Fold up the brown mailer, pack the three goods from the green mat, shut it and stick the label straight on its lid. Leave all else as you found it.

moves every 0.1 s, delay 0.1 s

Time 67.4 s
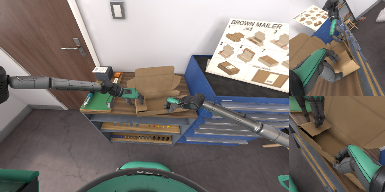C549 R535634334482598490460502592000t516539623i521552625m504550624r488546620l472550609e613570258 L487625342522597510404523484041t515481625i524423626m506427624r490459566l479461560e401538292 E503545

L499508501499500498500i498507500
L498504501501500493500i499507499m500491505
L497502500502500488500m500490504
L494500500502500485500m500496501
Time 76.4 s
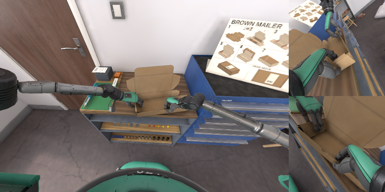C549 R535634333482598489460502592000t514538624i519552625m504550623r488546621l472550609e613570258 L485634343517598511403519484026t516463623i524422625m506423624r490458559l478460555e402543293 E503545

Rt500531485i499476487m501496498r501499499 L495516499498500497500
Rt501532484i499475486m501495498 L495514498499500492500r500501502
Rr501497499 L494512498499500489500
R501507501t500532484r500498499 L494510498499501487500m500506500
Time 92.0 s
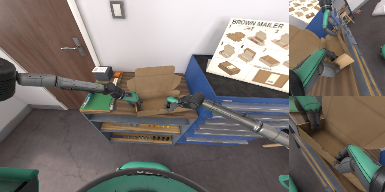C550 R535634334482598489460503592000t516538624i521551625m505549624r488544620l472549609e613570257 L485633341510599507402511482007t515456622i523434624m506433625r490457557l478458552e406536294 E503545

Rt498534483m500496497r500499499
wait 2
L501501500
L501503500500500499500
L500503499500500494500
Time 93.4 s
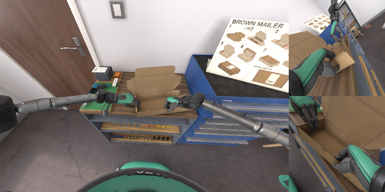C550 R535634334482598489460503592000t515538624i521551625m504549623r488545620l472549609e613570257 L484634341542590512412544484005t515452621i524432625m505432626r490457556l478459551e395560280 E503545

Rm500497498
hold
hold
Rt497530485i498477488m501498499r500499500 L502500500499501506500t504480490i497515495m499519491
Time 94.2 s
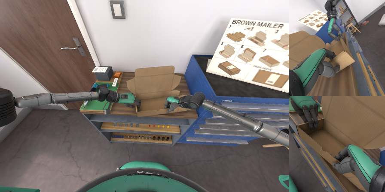C550 R535634334482598489460503592000t515538624i522551626m504549624r487545620l472549609e613570258 L484634341526596510405527484006t516454621i523433625m507433625r490457556l478459551e398550287 E503545

Rt496522491i498482492 L503509501497499512500t502486494m499513494
L501512501498500508500i499509498m499512495
Rt496521491i499481491m501500500 L500515501t502483492i499508498m499510496
Lt502484492
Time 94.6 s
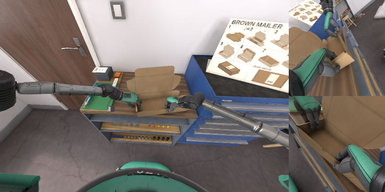C549 R535634334482598489460503592000t514538624i520551626m504550623r487545620l472549609e613570258 L484634342516598509403518483006t516454622i524433625m506433625r491458554l478459551e402543292 E503545

Rr501499500 Lt502484493
Rt497521492i499483492m500499500
L500515500498500502500t502485493
hold
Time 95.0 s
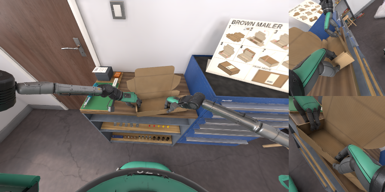C549 R535634334482598489460503592000t515537624i521551625m505550624r488545621l472549609e613570258 L484634342517598510403518483006t516454622i524433625m506433625r491458554l478459551e402543292 E503545

Rt496522491i497485492m500498498
L500515501
Ri496486494 L500514501
Ri494488495m500499500 L502508501497500506500
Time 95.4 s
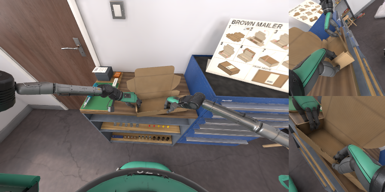C549 R536634334482598489461503592000t517536625i525550625m504548622r488544620l472549609e613570258 L484634342517598510403518483006t516454621i524433625m506433625r491458554l478459551e401543292 E503545

L503501500496500510500
Ri497486493 L505499501496499515500
L505499502496499517500
L503498502498499512500
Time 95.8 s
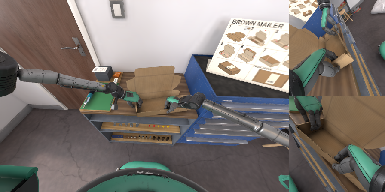C550 R536634334482598489461503592000t517535625i526549625m504547622r488544620l472549609e613570257 L485633341499600505402500481007t515456622i523435624m506434624r490457555l478458551e412529298 E503545

Ri494488495 L501499502499500506500t503481491i499505498m500507497
hold
hold
Rt498529488i496485492m500499499 Lt503476488i499508498m499510496
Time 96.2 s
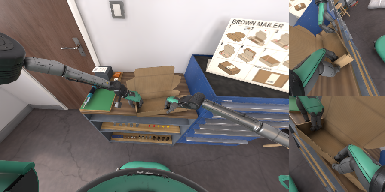C550 R535634334482598489460503592000t515536625i523550625m504547623r488544620l472549609e613570257 L485633341494600504402495482007t516456622i523434624m506434624r490457556l478458551e416526300 E503545

Rt501536482i496480489m500496498r500498499 Lt505470482i499513496m499515494
Rt501537481i497479488 Lt505469481i499514496m499516494
Rt501537481i497478488 L500500501500500499500
Rm501495497 L500500500501500494500
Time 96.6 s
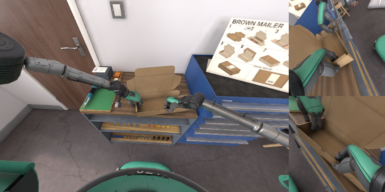C550 R535634334482598489460503592000t515537624i521550625m504547622r488544620l472549609e613570257 L485633341495600504402495482004t515454622i524435624m506435624r490457556l478458551e416527300 E503545

Ri498477488 L499500499502500489500
L498501499502501486500
L498501499502501486500
L498501500502500486500
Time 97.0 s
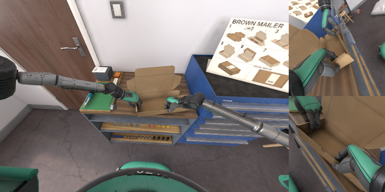C550 R535634334482598489460503592000t515537624i521550625m505547622r488544620l472549609e613570257 L484633341512599508402514483004t515454621i524435624m506435625r490457556l478458551e404539293 E503545

L498501500502500486500
L498501499502500487500
L498500500502500490500
L499500500501500494500
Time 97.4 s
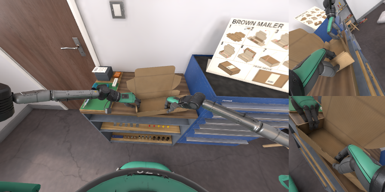C550 R535634334482598489460503592000t515537624i521550625m505547622r488544620l472549609e613570257 L484634341530595511406531484003t515452621i524435625m506434625r490457556l478458551e397552285 E503545

Lt505473484i498514495m500517492
hold
hold
Rt501534484i498479490m500496498 L501501500499500502500t504477487i498513496m499515493
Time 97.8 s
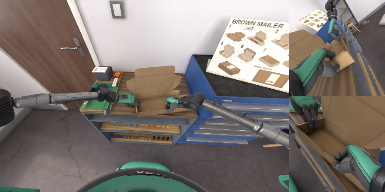C550 R535634334482598489460503592000t515537624i521550625m505547622r488544620l472549609e613570257 L484634341531594511407533484003t516452621i524434625m507434625r490457556l478458551e396553284 E503545

Rt500532485i498481490 L502503500499499504500t504479488i498512496m499514493
Rt500530486r500499499 L503504499499499506500t504480490m499513494
Rt500529487i498482491m499497498 L503505499498499508500t504481490i498511496
Rt500528488 L503507500497500510500t504482491i498510497
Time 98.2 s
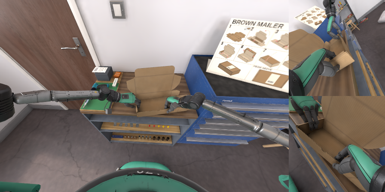C550 R536634334482598489460503592000t515537624i521550625m505548623r488544620l472549609e613570257 L484634341524597510405525482003t515452621i523435624m506434625r490457556l478458551e399548288 E503545

Ri498483492 L502510500498500510500i499509497m499512495
Rt499527489m500497499 L501512500498500507500t504482491
L500514500498500505500t502483492
Rt500526489 L500515500
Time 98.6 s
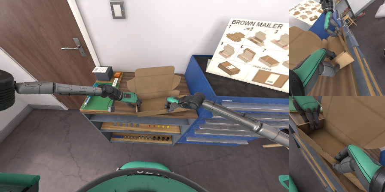C549 R535634334482598489460503592000t515537624i520551625m504548623r487544620l472549609e613570258 L484634342516598509403517482003t516452621i524434624m506434625r490458555l478459551e402543292 E503545

Lm500511496
Rm501496498r501498499
hold
Rt500523490i499483492m501497498 Lt502485493i499508498
Rt499521492i499485493r501499500 L499515499t502488495i499506499m499509497
Rt499519493 L497515499t501489496m499508497
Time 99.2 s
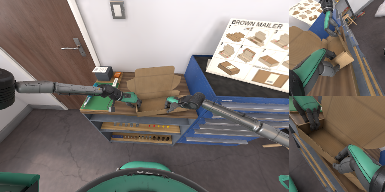C550 R535634334482598489460503592000t515537625i520551625m505548623r488545621l472549609e613570258 L484634342515598510403517482004t516452621i524434624m506433625r490458555l478459551e402542292 E503545

Rt499518494i499486494m500498499 L497516499t501491496i499505499r499499501
Rt499517494i499487495r500499499 L497517499t501492497m500508498
Rt499516494 L496517499i499505499
L496518499t501493498m500507498
Ri501488495m500498499r499500500 Li499505499
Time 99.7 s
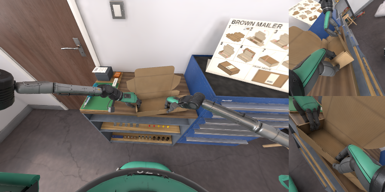C549 R535634334482598489460503592000t514537625i519551626m505548623r488545620l472549609e613570258 L484634342515598510403517482004t516452621i524433625m507433625r490457555l478459551e401542292 E503545

L497519499
Rt499516495i499489495 Lt501494497
Ri498489495
Rr501500500
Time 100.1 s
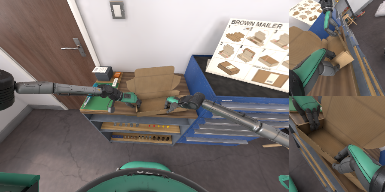C549 R535634334482598489460503592000t515537625i521551626m504548623r487545621l472549609e613570258 L484634342515598511403517482005t516452621i523433625m507433625r490457555l478459551e401543292 E503545

hold
Rt499519493i498487495 L496518499t501490496i499506498m499509497
Rt501531486i497481491m500495497r500498499 L495517499t503479489i498512496m499514494r500500502
Rt502537481i497477488m500493496 L495516499t504474485i498516495m499518493
Rt503537481i497476488m501492496 L495514499t504474484m499518492r500499501
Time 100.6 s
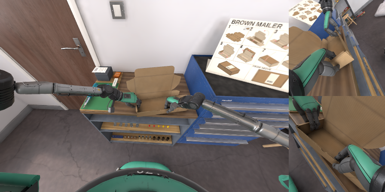C549 R535634334482598489460503592000t515537625i521551626m504548623r488545620l472549609e612570258 L483634342515598511403517482003t516451621i523433624m507433625r490458555l478459551e401542292 E503545

Rr501498499 L496513499
L496512500
Rm498491495
hold
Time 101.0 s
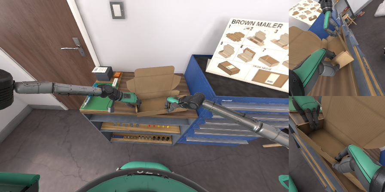C550 R535634334482598489460503592000t516537625i521550626m506548623r488544620l472549609e613570258 L483634342515598511403516482003t516451621i523433625m507433625r490457555l478459551e401542292 E503545

hold
Rt502538480m502494496
hold
hold
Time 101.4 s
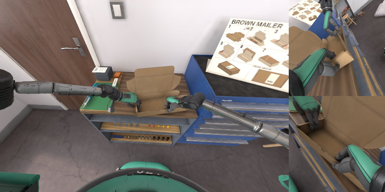C550 R535634334482598489460503592000t516537625i521550626m505548623r488544620l472549609e612570258 L483634342515598511403516482003t516451621i523433625m507433625r490457555l478459551e401542292 E503545

Rm500492495
hold
hold
R500501502500500500500
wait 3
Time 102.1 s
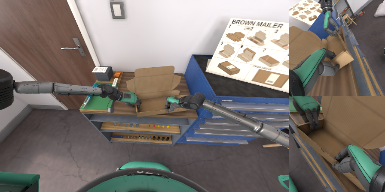C550 R535634334482598490460502592000t516537625i521551626m505548623r488544620l472549609e613570257 L483634341515598511403516482003t516451621i523433625m507433625r490457555l478459551e401542291 E503545

R500501502
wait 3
Rt501527488i498483492m500494496r500499500 L500506500496500507500
Rt500508497i499495498m500498499r500499500 L502500500495500511500
Rt500499500i500501500m500501500r500501500l500501500 L502499501
R500500500t500499500i500502500m500502500r500502500l500502500 L501500500497500504500
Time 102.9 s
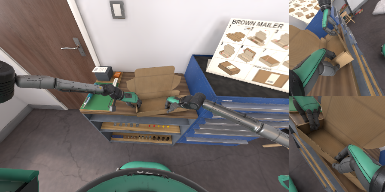C550 R536634334482598490460502592000t516536625i521551626m505548623r488544621l472549609e613570257 L484634341507599508402508482003t516451621i523433625m507433625r490457554l478459551e406535295 E503545

R499496499499500500500t500499500i500502500m500503500r500503500l500503500 L500501499498500502500
R498492498499501500500t500499499i500503500m500503500r500503500l500503500 L498501499
R492487498499503500500t500495499i500508500m500507501r500508500l500509500 L493501503499503501500
R486485498499506500500t499491500i500515501m500513502r500520502l500517500 L486501508499506501500
